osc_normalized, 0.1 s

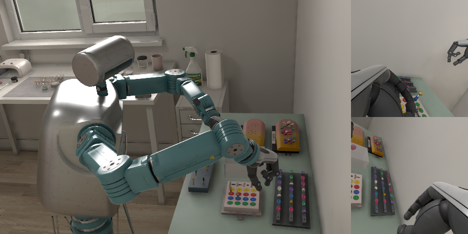R 576 -481 217, 5 3 -100, 89 46 6, 5, tips 15 33 124, 15 61 125, 7 44 74. L 522 -174 145, -35 -83 -43, -92 39 0, 0, tips 18 -39 106, 19 -52 107, 6 -44 64. Base. Camera 325 -1342 879, 4 89 -45, 99 -9 -9

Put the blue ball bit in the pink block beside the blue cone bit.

[0.000, 0.000, 0.000, 0.000, 0.000, 0.000, 0.91, 0.000, 0.000, 0.000, 0.000, 0.000, 0.000, 0.000, 0.000, 0.000, 0.015, 0.022, 0.016, -0.066, 0.031, 0.069, 1.00, 0.000, 0.000, 0.000, 0.000, 0.000, 0.000, 0.000, 0.000, 0.000, 0.000, 0.000, 0.000]
